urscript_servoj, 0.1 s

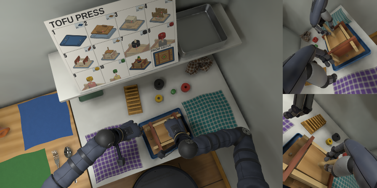R joints 45 30 -58 134 23 -112 63, 429 -101 143, 2 -10 -99, 100 5 1, 5, tips 15 38 125, 24 56 125, 6 59 126, -10 43 56, -22 42 51. L joints 85 47 -91 112 99 -52 -23, 457 75 162, 0 0 -100, -12 99 0, 26, tips 15 -27 124, 24 -67 126, 7 -67 125, -10 -40 66, -22 -39 59. Torso joints 695. Base. Camera 341 84 1180, 28 -11 -96, -33 -94 1
servoj([0.7941, 0.5297, -1.0132, 2.3433, 0.3942, -1.9635, 1.0937]) # right
rq_move(242) # right
set_thumb([0.015, 0.038, 0.125]) # right
set_index([0.024, 0.056, 0.125]) # right
set_middle([0.006, 0.059, 0.126]) # right
set_ring([-0.010, 0.043, 0.056]) # right
set_little([-0.022, 0.042, 0.051]) # right
servoj([1.4860, 0.8171, -1.5849, 1.9490, 1.7241, -0.9143, -0.4005]) # left
rq_move(187) # left
set_thumb([0.015, -0.027, 0.124]) # left
set_index([0.024, -0.067, 0.126]) # left
set_middle([0.007, -0.067, 0.125]) # left
set_ring([-0.010, -0.040, 0.066]) # left
set_little([-0.022, -0.039, 0.059]) # left
set_torso([0.695])
set_base([0.000, 0.000, 0.0000])

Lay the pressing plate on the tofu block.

servoj([0.8051, 0.5100, -1.0381, 2.3308, 0.3786, -1.9900, 1.0881]) # right
rq_move(255) # right
set_thumb([0.015, 0.050, 0.121]) # right
set_index([0.023, 0.052, 0.124]) # right
set_middle([0.006, 0.051, 0.122]) # right
set_ring([-0.010, 0.042, 0.056]) # right
rq_move(188) # left
set_thumb([0.015, -0.026, 0.124]) # left
set_ring([-0.010, -0.040, 0.065]) # left
set_little([-0.021, -0.039, 0.059]) # left
